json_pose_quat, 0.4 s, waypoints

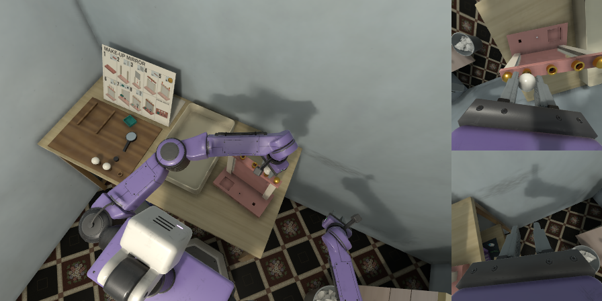R 553 -440 925, 70 -12 -71, -17 -98 -1, 30. L 527 -106 1071, 0 0 -100, 47 88 0, 34. Base. Camera 123 -106 1935, 41 19 -89, 50 -87 4
{"right": {"position": [0.553, -0.440, 0.925], "rotation": [0.030, 0.921, -0.082, 0.381], "gripper": 0.030}, "left": {"position": [0.527, -0.106, 1.071], "rotation": [0.000, -0.245, -0.970, 0.002], "gripper": 0.034}, "base": [0.000, 0.000, 0.000]}

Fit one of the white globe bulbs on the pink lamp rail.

{"left": {"position": [0.528, -0.106, 1.065], "rotation": [0.000, -0.226, -0.974, 0.000], "gripper": 0.032}}
